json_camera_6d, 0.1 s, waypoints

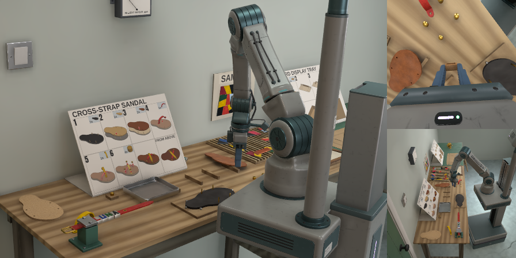R 161 118 2058, -4 94 33, -5 33 -94, 27. Base. Camera 837, 4 -95 -32
{"arm": {"position": [0.161, 0.118, 2.058], "rotation": [0.998, 0.057, -0.030, -0.047, 0.327, -0.944], "gripper": 0.027}, "base": [0.000, 0.000, 0.000]}

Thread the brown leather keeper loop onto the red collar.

{"arm": {"position": [0.079, 0.143, 1.967], "rotation": [0.678, 0.263, -0.686, -0.734, 0.189, -0.653], "gripper": 0.000}, "base": [0.000, 0.000, 0.001]}
